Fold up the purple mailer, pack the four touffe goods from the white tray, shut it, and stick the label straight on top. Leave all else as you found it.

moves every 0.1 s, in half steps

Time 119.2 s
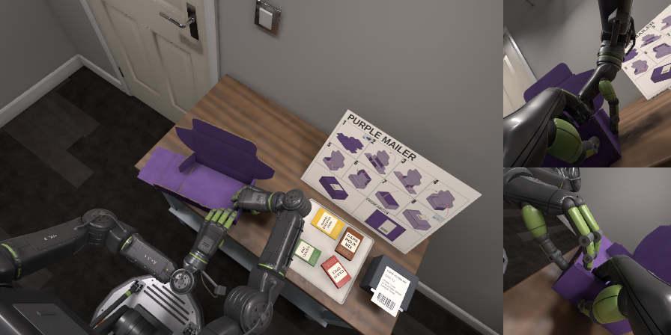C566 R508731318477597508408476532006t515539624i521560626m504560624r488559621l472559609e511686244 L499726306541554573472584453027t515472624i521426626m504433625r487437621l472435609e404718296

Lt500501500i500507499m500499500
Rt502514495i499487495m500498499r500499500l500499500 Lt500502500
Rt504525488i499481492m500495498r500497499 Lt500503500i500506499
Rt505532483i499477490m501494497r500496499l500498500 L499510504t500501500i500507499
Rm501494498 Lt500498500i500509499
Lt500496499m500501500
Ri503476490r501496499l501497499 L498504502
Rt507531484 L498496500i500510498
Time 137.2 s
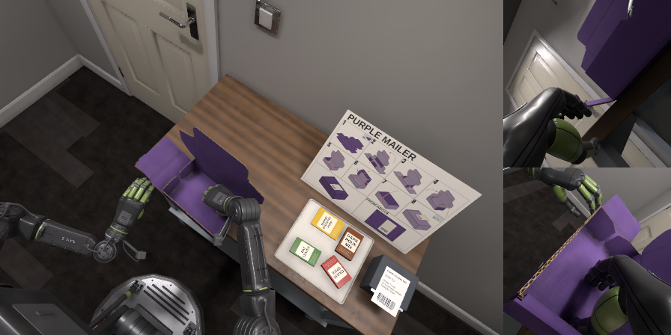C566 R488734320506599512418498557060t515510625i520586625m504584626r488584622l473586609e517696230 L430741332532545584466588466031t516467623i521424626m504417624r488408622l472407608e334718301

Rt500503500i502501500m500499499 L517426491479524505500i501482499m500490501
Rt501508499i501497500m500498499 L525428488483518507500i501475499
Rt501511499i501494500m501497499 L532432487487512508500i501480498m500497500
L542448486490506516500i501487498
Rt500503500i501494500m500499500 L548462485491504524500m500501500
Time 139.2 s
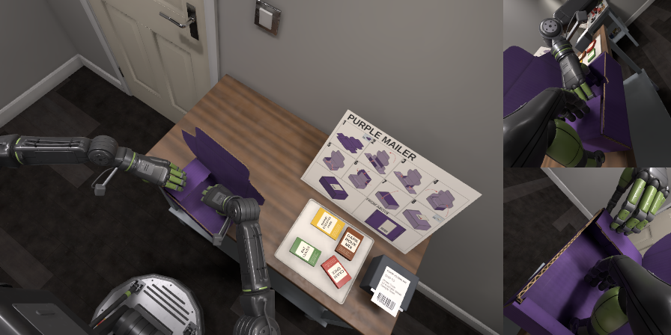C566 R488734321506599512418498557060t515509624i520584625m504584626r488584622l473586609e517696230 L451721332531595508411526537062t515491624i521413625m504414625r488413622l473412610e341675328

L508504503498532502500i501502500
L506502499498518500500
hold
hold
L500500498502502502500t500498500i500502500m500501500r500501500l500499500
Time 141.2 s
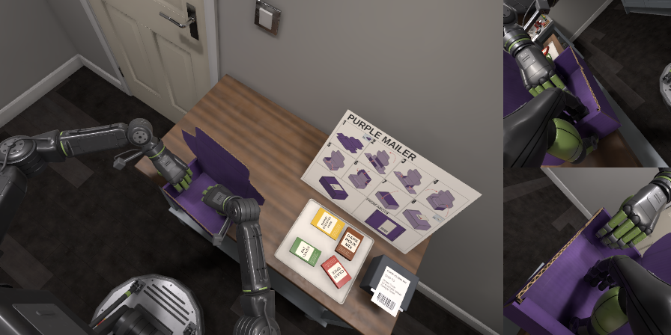C566 R488734321506599513418497557059t515510624i521584625m504584626r488584622l473586609e517696230 L453732336504600499425503566017t517465622i521433625m504432624r488433622l473433609e365679331

L493510507495502495500t500476490i500519494m501509498l500502500e498502500
L491508507493500493500e492504499
Ri502495501 L489506510493500493500t500475489i499521493m501509497l500502500
L489506510493500493500
Ri502495500 L489506508495498493500t499476490i499523493m500511496
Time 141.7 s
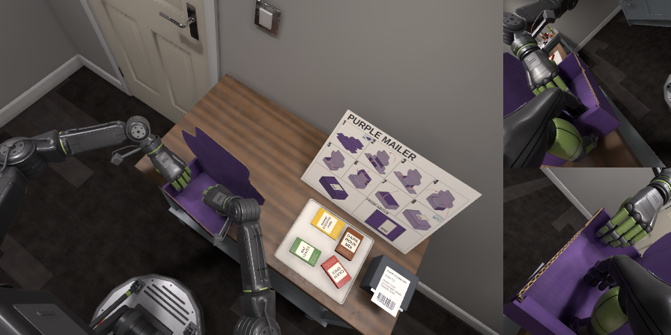C566 R488734320505599513418497557059t515510624i521585626m504584626r488584622l473586609e517696230 L452732337511599492427513567015t518463621i521432625m504432625r487433622l472435609e363680331

L489504508495498493500
Ri502494500 L489504508495498493500
L491504507495498495500t499479490i499523491r501506498l501503500
L493502507495498495500t498481491m501510496
L495502505495498495500t499480491i500524491m501513495r501505499
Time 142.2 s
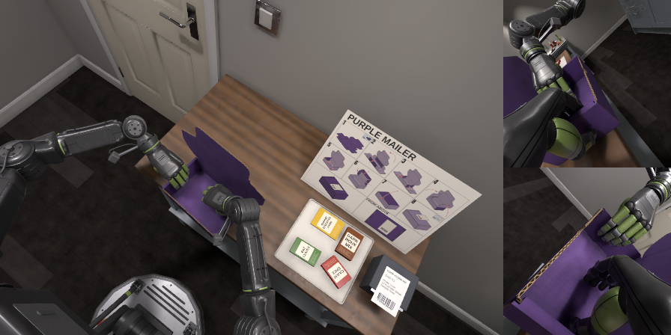C566 R488734321505599513418497557058t515510624i521584626m504584626r488584622l473586609e517696230 L451732337517598486428522566006t517458620i520437624m504436624r488436621l472436609e361683330

Ri503494500 L495500505t499481492i500521493l501504499
L497498505498498498500i500519493m500509497r500502500l501504499
Lr500503499
Ri501496500 Lt499480491i500520492m500510496
hold
L496500503502498500500t499485493i499515494m500508497r500502500l500503499
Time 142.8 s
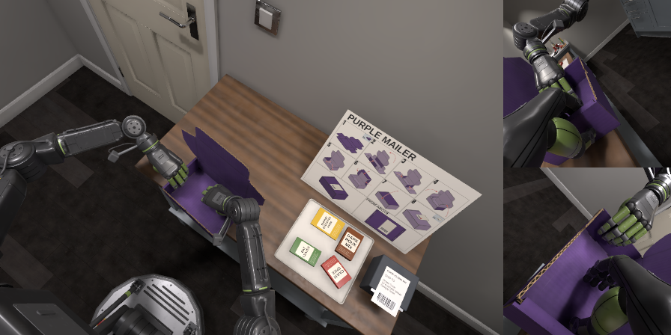C566 R488734320505599512418497557058t515510624i522583625m504584626r488584622l473586609e517696230 L451732338519597484428524565003t517457621i523439625m505439624r488438621l473436609e361684330

Ri501496500 L496500503502498502500t499495498i498505498m500503499r500501500l500501500
L498498500505498503500t500501500i499499500m500499500r500499500l500499500
Ri501496500 L500498498505496505500t500503500i499497500m500497500r500497500l500497500
L502492498507496507500t500503500i500497500m500497500r500496500l500496500
Ri500497500 L505468495512498510500
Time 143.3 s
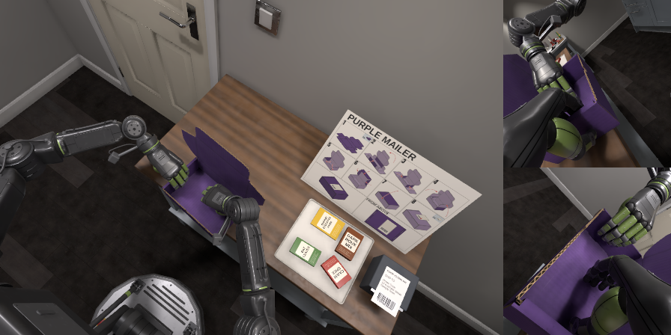C566 R487734321505599512418497557058t515510624i522582625m504584626r488584622l473586609e517696230 L451732338515598488427519565009t517460621i521436625m504436624r488435621l473434609e361682330

L505442495514498514500r500499500
L507434505513498516500t499504501r500501500l500499500
Ri500498501 L507438517512500514500t499506502r500501500
Ri501498501 L506458525510500511500t499508502e529464506
Ri501498501 L504480530505500507500t499507502i500499500m500499501r500499500e525474502
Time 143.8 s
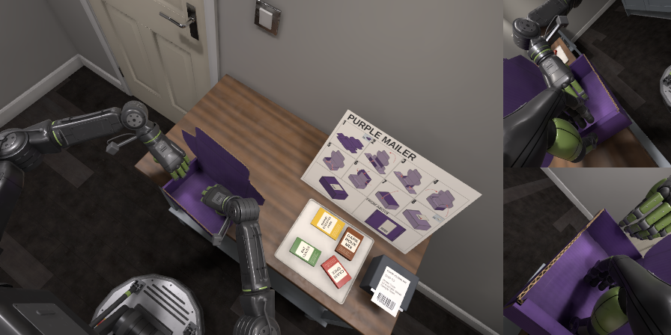C566 R487734320505599512417498556058t515511624i521583625m504584626r488584622l473586609e517696230 L452717342502600500425501566016t516466623i521435625m504435624r488435621l473432609e366671332

L503502520t500506501e516496500
Ri501498501 L501516506t500504501
L500520500
L500520498
Ri501499500 L498522498
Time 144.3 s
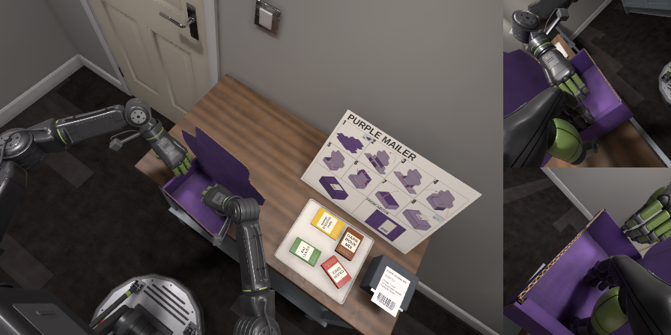C566 R488734320505599512418497557058t515511624i521583626m504584626r488584622l473586609e517696230 L453719344502600500425501566022t515472624i521435624m504435625r488434621l473432609e368672332

L498528500i500498501
L496530503m499498501
L496530503i499495502m499497501
Li499495503m499496501
Li499494503m499495502
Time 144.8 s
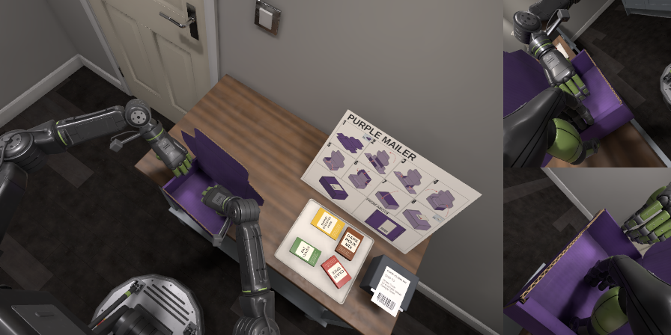C566 R488734320506599512418498557058t515511624i521584625m504584626r488584622l473586609e517696230 L453719344503600500425502566020t515472624i521437624m504436624r488434621l473432609e368672332

Li500493503m500495502
Li500491503
Lm500495502
Li500490503
Li500490503
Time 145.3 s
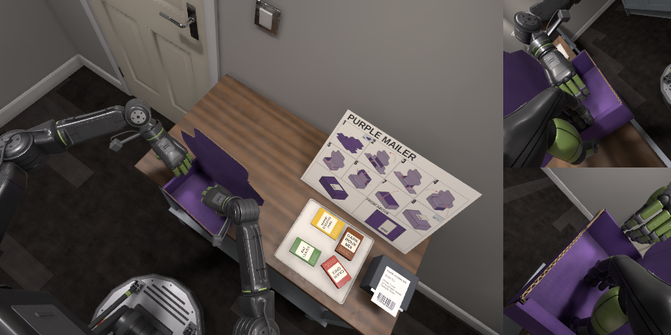C566 R488734320506599512418498557058t515511624i520583625m504584626r488584622l473586609e517696230 L453719344503600499425502566022t515472624i521437625m504434625r488434621l473432609e368672332

Ri502497501 Li500490503
L496532503i500489502
Li500489502
Lm500498501
Ri502498500 L496526503i500489502
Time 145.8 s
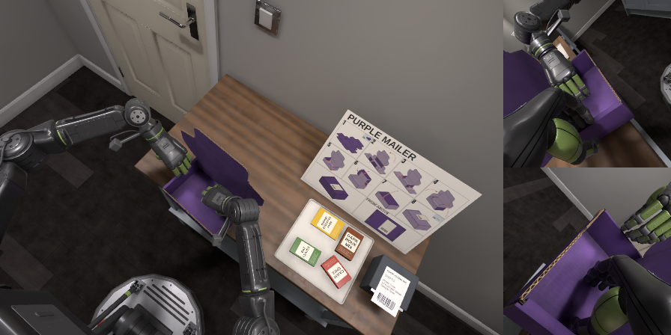C566 R487734320506599512418498557058t515511624i521583626m504584626r488584622l473586609e517696230 L453719344503600499425502566023t515472624i521435625m504432625r488434621l473432609e368672332

L496520501
L498508500i500489502m500499501
L500496498m501500501
R503508492 L500490488500504500500m501502500
R503494492 L501488478497510496500i500504499
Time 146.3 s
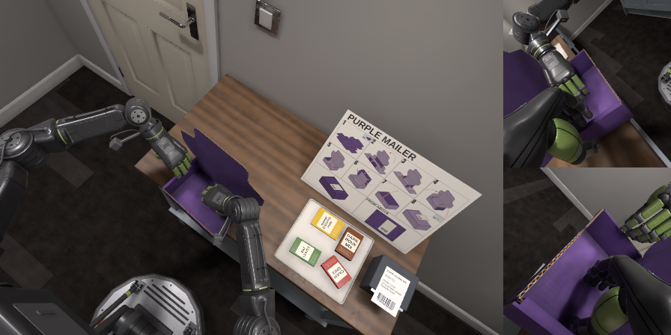C566 R488734320505599512418498557058t515511624i522584625m504584626r488584622l473586609e517696230 L453718344502600500426502567029t515472624i521424627m504431626r488434621l473432609e368672332

R499464494497504496500i501498500 L500498472495512495500i500508498m500502499
R497428496500508498500i500499500 L500512472495510493500t500497500i500511498m499505499r499502500l500503500
R497404494500510498500i499501500 L499528480497506494500t500496500i500508499m499506499r499504500l500505500
R499400492498514498500t500497500i499505500m500503500r500503500l500502500 L499538492m500506500e506514499
R514422472498516500500t500485500i499516500m500515500r500514500l500510497 L499534496t500497500i500504500m500505500r500504500l500505500
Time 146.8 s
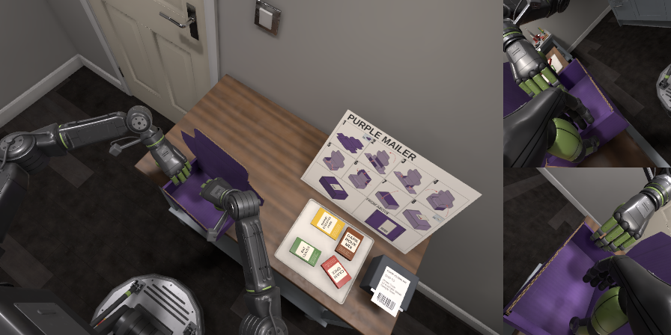C566 R488716319508599509422500563058t515510624i522583626m504584626r488585622l473587609e520688231 L453724338506600496431507572017t515469624i521436625m504438625r487437621l473436609e367675332

R532452445498514502500t500478499i499520500m500522500r500519500l500516494 L500520498500500500500t500497500i500504500m500505500r500504500l499505500
R547476420499514504500t500481498r500515500 L499510496t500497500i500504500m500505500r500504500l499505500
R553488407497514505500t500490498i500508499m500510499r500509500l500508496e539496409 Lt500496500i500504500m500505500r500504500l500505500
R555494403495512505500i500504499r500505500l499504498e534492404 Lt500496500i500504500m500505500r500504500l500505500
R555494405495512505500i500503499 Lt499500500i500504500r500504500l500505500
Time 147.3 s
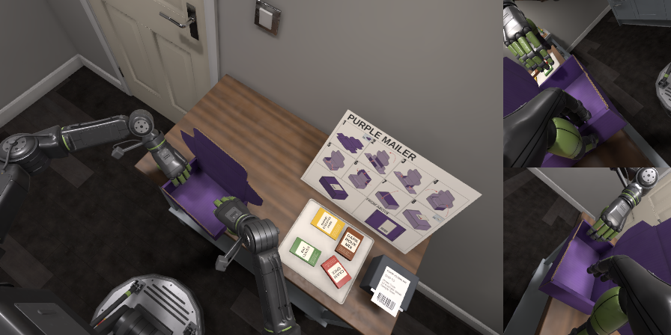C566 R500709298506600506431499573096t515488623i521604625m504606625r488605622l473603603e530685210 L453727338506600496431507572008t515466625i521442625m504444626r487442621l472443609e367677332

R555494407497514505500 Lt500501500i500505500m500500499r500504500l500504500
R553494407497514505500 Lt500493498i500502499m500503498r500506500l500503500
R553494405494512503500 Lt501483495i500505498m500504498
R555494405494512503500 Lt502476491i499508496m501506497r500503500
R555494405497514505500 Li499509496m501506497r501504499
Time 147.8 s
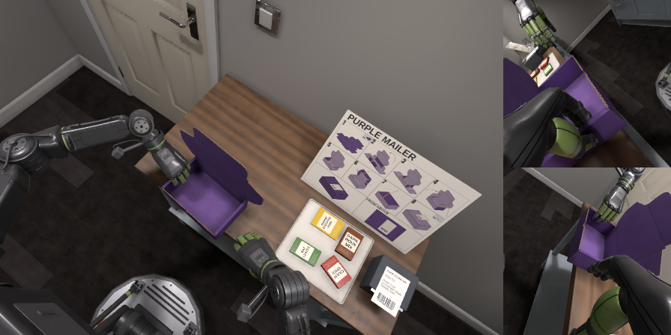C566 R515708271503600503441500581096t515488623i521605624m504606625r488607622l472605602e533681181 L453727338506600496431507572005t515464624i521444625m504445625r487447622l472447609e367677332

R553494407497514505500 Li499510496m501507497l500501500
R543496423496510503500 Lr501505498
R532496445496508503500
R518496469 Lm500507497
hold
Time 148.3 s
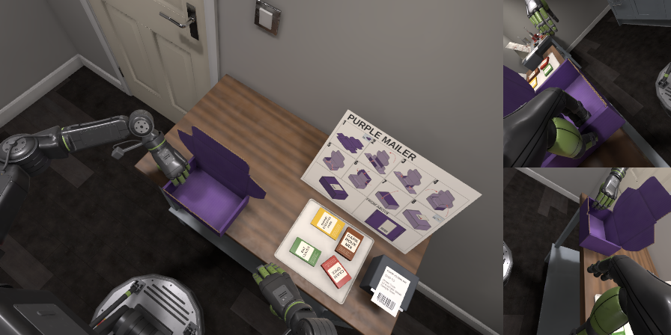C566 R526707253500600501449499586096t515488623i521605624m504606625r488607622l472605602e529672161 L453727338506600496431507572004t516463624i521443625m504446625r487448622l472448609e367677332

hold
L498498500
hold
hold
R496498499
hold
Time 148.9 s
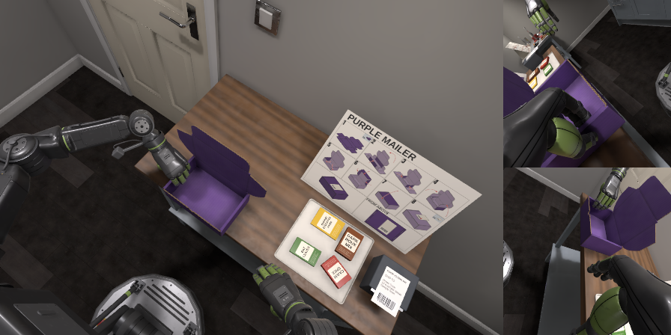C566 R526707253500600500449500586096t515488623i521605624m504606625r488607622l472605602e529672161 L453727338506600496431507572004t516463624i521443625m504446625r487449622l472448609e367677332

R496498501
hold
hold
Lt500480492
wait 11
Lt499480493r501504498
L500498500
L508498499
L520498497
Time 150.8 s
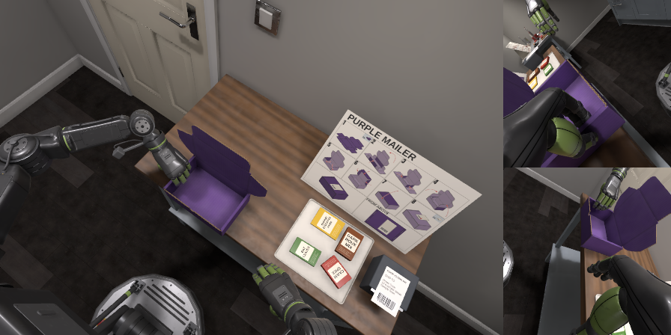C566 R526707253500600500449500586096t515488623i521605624m504606625r488607622l472605602e529672162 L454727338506600496431507572004t516464624i521443625m504446625r487449621l472448609e368677332

L534496495
L546496493
L554496494500498500500
R498498498 L558496494
L557498492
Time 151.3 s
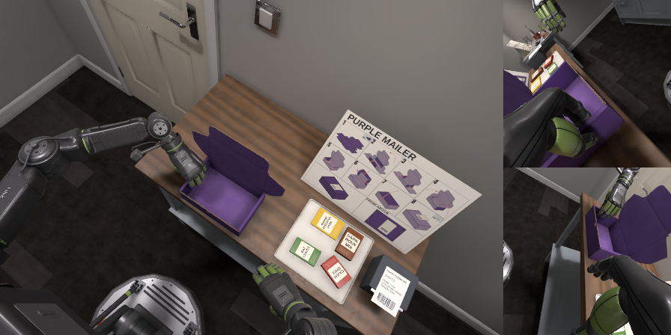C566 R526707253500600500449500586096t515488623i521605624m504606625r488607622l472605602e529672161 L467727337505600495431507572004t516463625i521443625m504446625r487449621l472448609e381677330

L555498492
L550498495
L542498496
L528498496
L516498498t499488496i500507498m500504499r500502499
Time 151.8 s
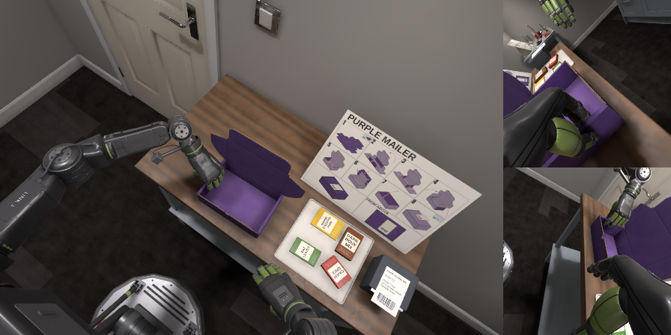C566 R526707253500600500449500586096t515488623i521605624m504606625r488607622l472605602e529672161 L480727335505600495431507572004t516463625i521443625m504446625r487449621l472448609e396677326

Lt500498500i500501500m500501500r500501500
Lt500502500i500498500m500498500r500498500l500498500
Lt500504500i500496500m500496500r500496500l500496500
Lt499507499i500492499m500492499r499488500l500491500
Lt499512499i500488499m500486499r500485500l500483500
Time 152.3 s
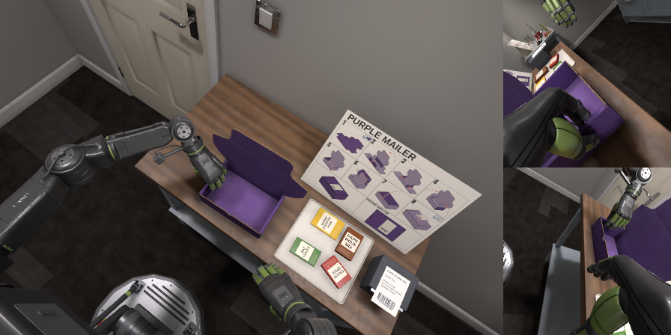C566 R526707253500600500449500586096t515488623i521605624m504606625r488607622l472605602e529672161 L481727335505600496431507572012t516468625i521438625m504442625r487445621l472444609e397677325

Lt499508500i500493500m500489500r501488500l500486500
Lt499504500m500494500r501492500l500490500
hold
hold
hold
hold
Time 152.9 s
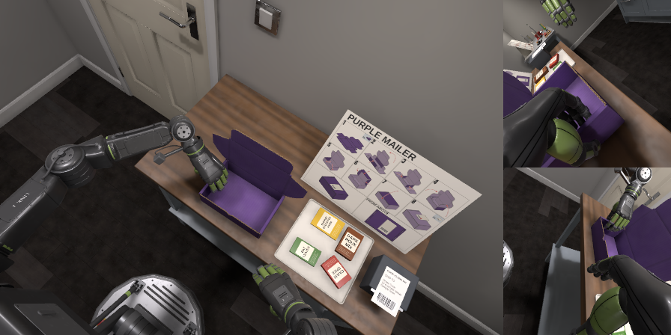C566 R526707253500600500449500586096t515488623i521605624m504606625r488607622l472605602e529672161 L481727335506600496431507572028t515475624i521431625m504432625r488431621l472429610e397677325

L498494498
L498484498e498486500
L496470499
L494456501
L482446503500498500500
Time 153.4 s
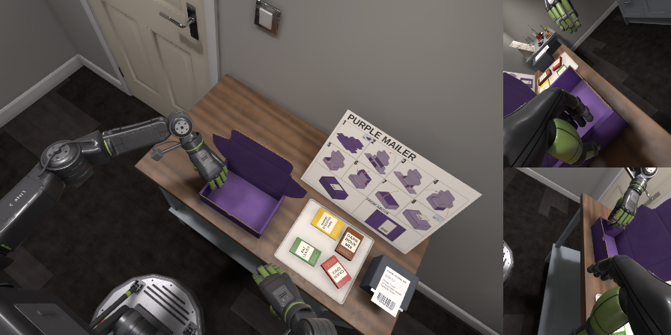C566 R526707253500600500449500586096t515488623i521605624m504606625r488607622l472605602e529672161 L481720335505600496431507572028t515475624i521431625m504432625r488431621l472429610e396673326

L458444506
L439446513498494498500t500503500i500497500m500497500r500497500l500497500
L434458522490484497500
L444470530482472499500e439498513
L457482535473460498500e445500510
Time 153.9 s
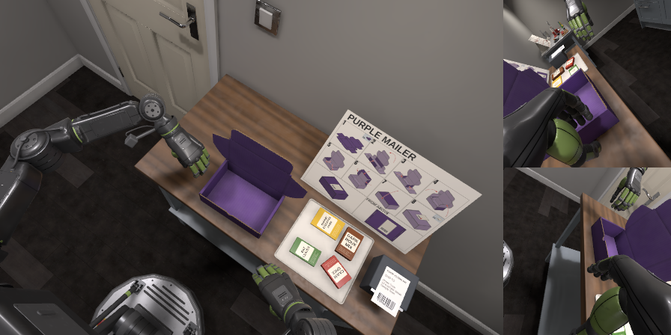C566 R526707253500600500449500586096t515488623i521605624m504606625r488607622l472605602e529672161 L467709341508599488420514558034t515478624i521429625m504429625r488428621l473427610e380670331

L465488537469452496500
L465490539469448496500
L463488540469448496500
L463488538469448496500
L463490538469450496500
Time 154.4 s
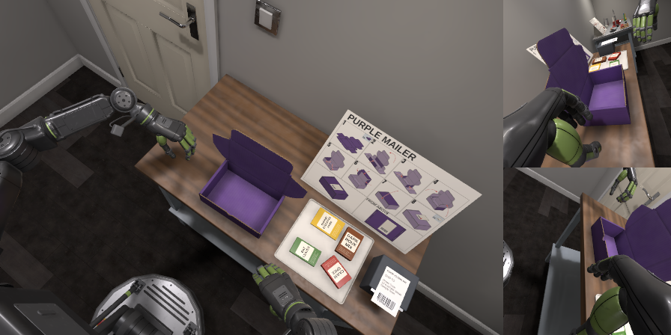C566 R526707253500600500449500586096t515488623i521605624m504606625r488607622l472605602e529672161 L458706351522591466404526507034t515478624i521428625m504429625r488428621l473426610e363673332

L465490537469450496500
L465492537469450496500e442496492
L465490535469450496500e442490490
L465490535469448496500e446498488
L465490535469448496500e450496487
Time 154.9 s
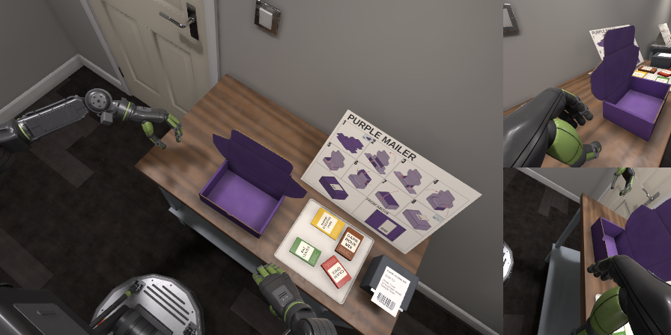C566 R526707253500600500449500586096t515488623i521605624m504606625r488607622l472605602e529672161 L450703362545578457415523453034t515478624i521428625m504429625r488428621l473426610e346673330

L466492531471454498500e456486488
L473494524477464497500e466486491
Re500498502 L484492514486476498500e481496495
L493494505e493500497
Le500496500
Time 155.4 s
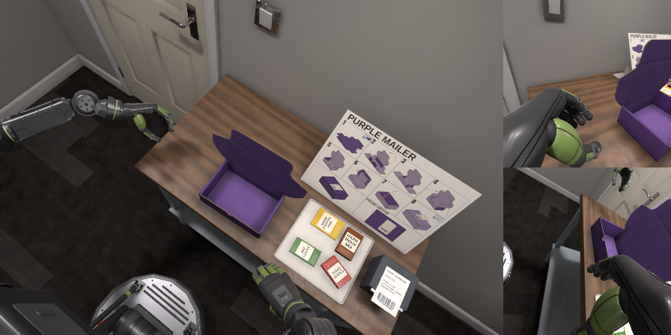C566 R526707253500600500449500586096t515488623i521605624m504606625r488607622l472605602e529671161 L445701367556571457429515431034t515478624i521428625m504429625r488428621l473426610e338670328

L500502498500500500500
hold
L498496498
hold
hold
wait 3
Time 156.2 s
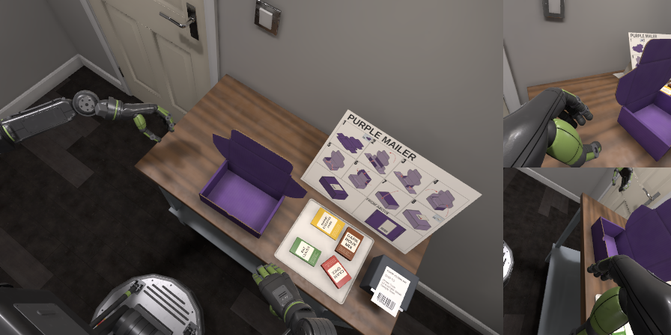C566 R526707253500600500449500586096t515488623i521605624m504606625r488607622l472605602e529671161 L445702367556571457429515431034t515478624i521428625m504429625r488428621l473426610e338670328

L497496496 B501498501
B503490506
L500498498 B507478515
B511466523
B515456529
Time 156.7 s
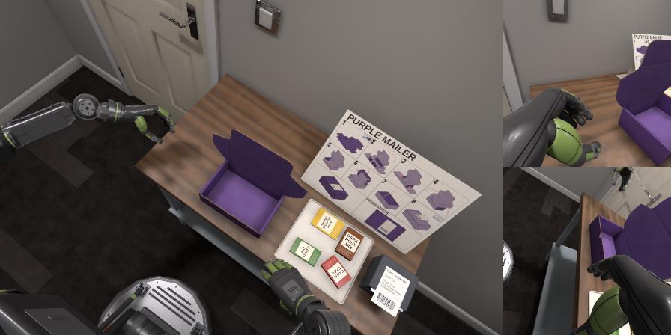C566 R534707257500600500444500583096t515488623i521605624m504606625r488607622l472605602e540672164 L448702365558571460433515428034t515478624i521428625m504429625r488428621l473426610e343670322

B518449534
B519445537
B519445538
B519447537
B517452533
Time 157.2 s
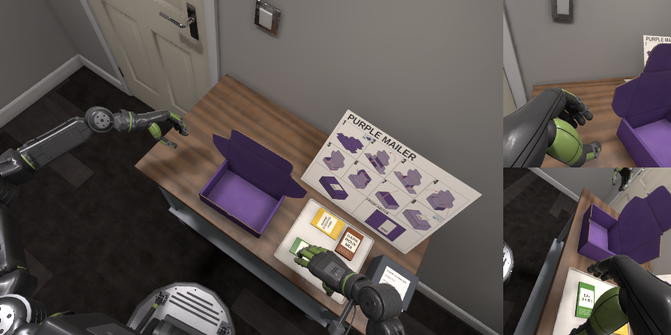C566 R559707267500600500433500574096t515488623i521605624m504606625r488607622l472605602e576672177 L458702363563571469444514419034t515478624i521428625m504429625r488428621l473426610e359670305

B514459528
B510469521
B506481513
hold
hold
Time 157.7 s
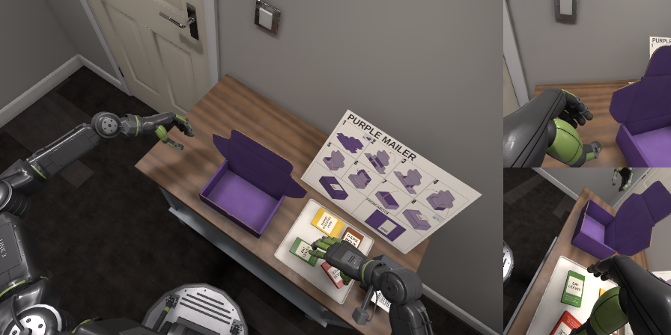C566 R567707272500600500429500570096t515488623i521605624m504606625r488607622l472605602e593671184 L462701362564571473448515416034t515478624i521428625m504429625r488428621l473426610e367670297

hold
hold
hold
hold
hold
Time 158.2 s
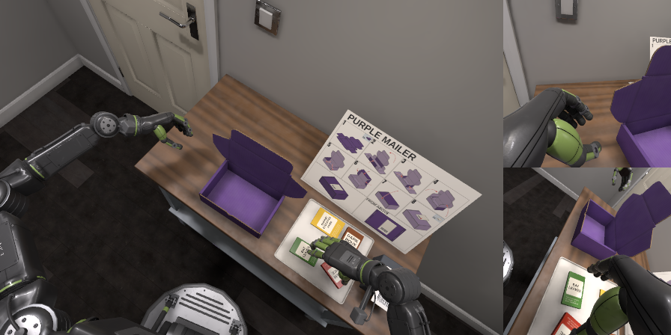C566 R567707272500600500429500571096t515488623i521605624m504606625r488607622l472605602e593672184 L461702362564571472448515416034t515478624i521428625m504429625r488428621l473426610e367670298

hold
hold
L498498498
hold
Rr500498500
Ri501501500m501500500r500475500l501490505
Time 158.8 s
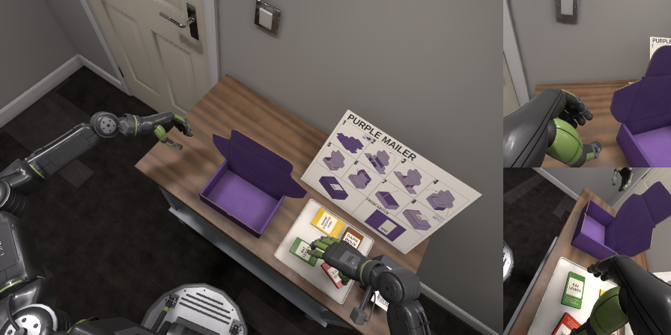C566 R567707272500600500429500571096t515488623i521605624m504606625r488605622l472604602e593671184 L461702362565571473448515416034t515478624i521428625m504429625r488428621l473426610e367670298

Ri502501500r501444483l504460505
Ri503501500m502500500r502440458l507437484
Ri502500500r502460450l506446457
Rr501486463l503473455
Rr501498485l500497473
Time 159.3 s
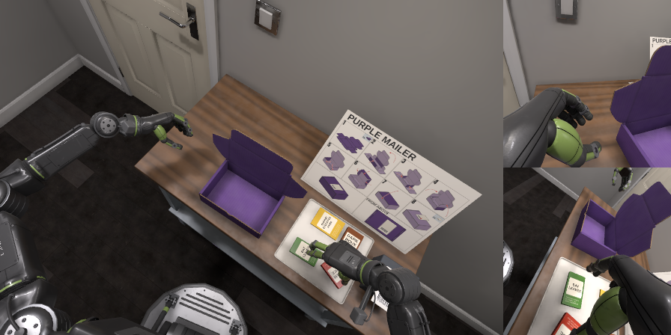C566 R567707272500600500429500571096t515488623i524606624m506606625r490540572l479538566e593671184 L461702362565571472448515416034t515478624i521428625m504429625r488428621l473426610e367670298

Rl500501490
Rr500500498l500501497
Rr500500496l501500497
hold
Rr500500498
hold
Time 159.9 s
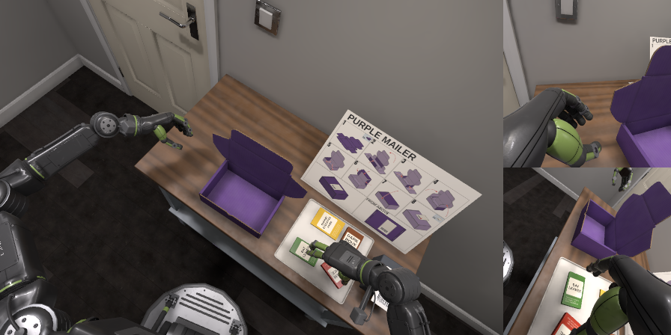C566 R567707272500600500429500571096t515488623i524606624m506606625r490540567l479539559e593671184 L461702362565571472448515416034t515478624i521428625m504429625r488428621l473426610e367670298

hold
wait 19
R504502497500512500500t500504501i500497501m500497500
R508508497500526500500t500517501i500485501m500488500
R512512496502540500500m500488500
R514516498502552498500i500488500m500488500
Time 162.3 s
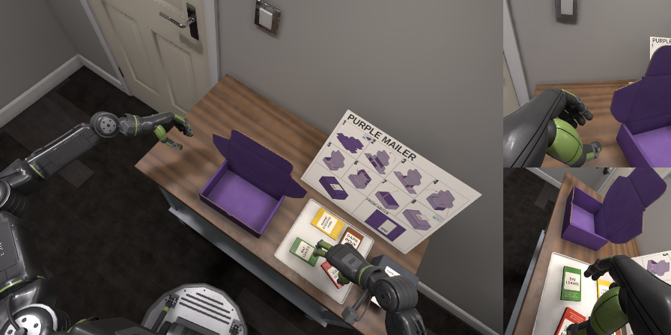C566 R569709272500600500448500585075t515503624i524591626m506595625r490540567l479539559e592669180 L461702362565571472448515416034t515478624i521428625m504429625r488428621l473426610e367670298

R516516498502556498500t500504500i500497500m500495500
R516516498502558500500i500498500m500495500
R514516496502558500500m500496500
R514516498502556498500
R516518498502558498500
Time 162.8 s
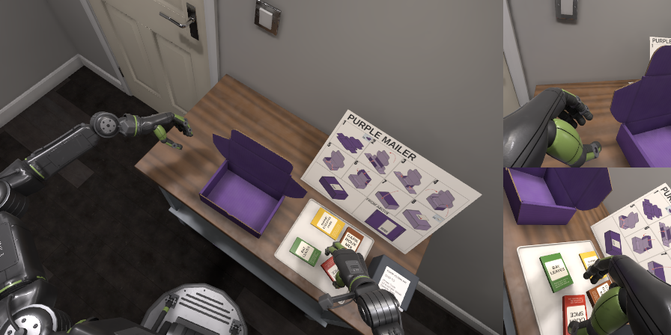C566 R574715272501600501499499600069t515505624i524589625m506588625r490540567l479539559e591664173 L461702362565571472448515416034t515478624i521428625m504429625r488428621l473426610e367670298

R516518498502558498500
R516516498502558500500
R516516498502558500500
R518516497502558498500
R516518498502558498500
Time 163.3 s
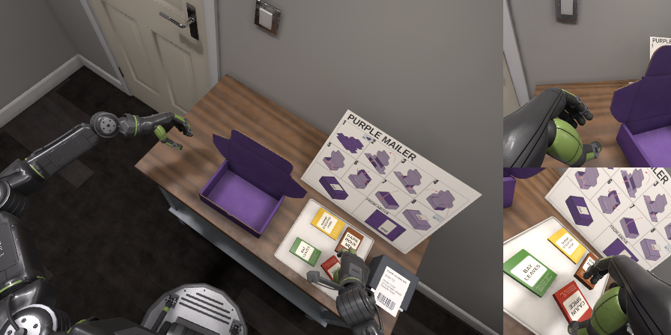C566 R578720271501600501552498586068t515505624i524589625m506588625r490540567l479539559e592668176 L461702362565571473448515416034t515478624i521428625m504429625r488428621l473426610e367670298

R516518498502556500500
R516516498500554500500
R512512498500544498500
R508508499500532498500
R504504497500518500500
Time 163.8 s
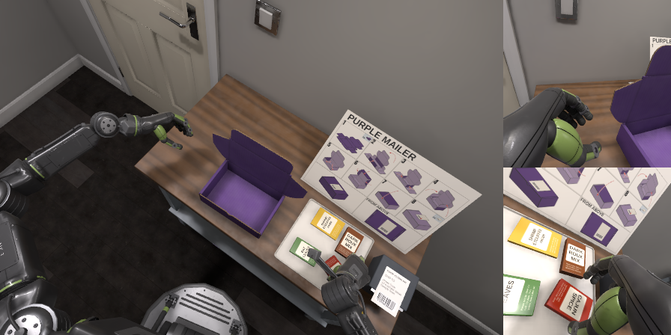C566 R582724271501600501582499558068t515505624i524589625m506588625r490540567l479539559e592677185 L461702362565571472448515416034t515478624i521428625m504429625r488428621l473426610e367670298

hold
hold
hold
R500510498
R502522498
R501532496
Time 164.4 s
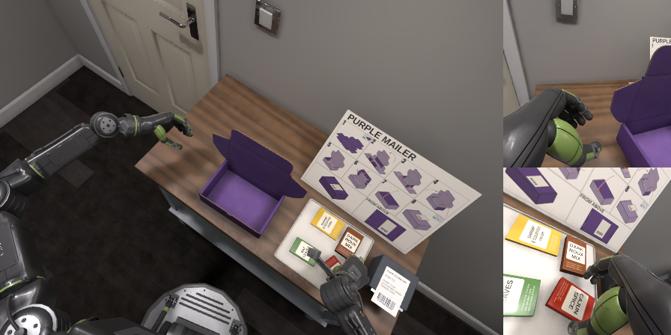C566 R582727271501600501582499557068t515505624i524589625m506588625r490540567l479539559e592678185 L461702362565571473448515416034t515478624i521428625m504429625r488428621l473426610e367670298

R501534496
R502528498
R500516498
hold
hold
